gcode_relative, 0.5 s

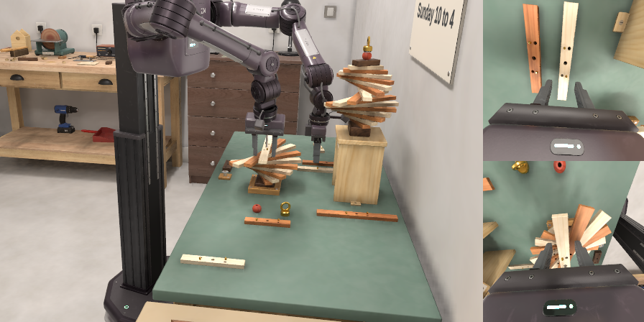R 445 -154 143, -7 25 -97, -96 -27 0, 44. L 537 123 53, 0 0 -100, 27 -96 0, 44. Base. Camera 924 -1475 627, -36 87 -34, 92 39 2

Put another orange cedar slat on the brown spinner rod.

T1 G91 G1 X67.6 Y-22.9 Z16.7 A2.9 B0.5 C-21.6 S43.8
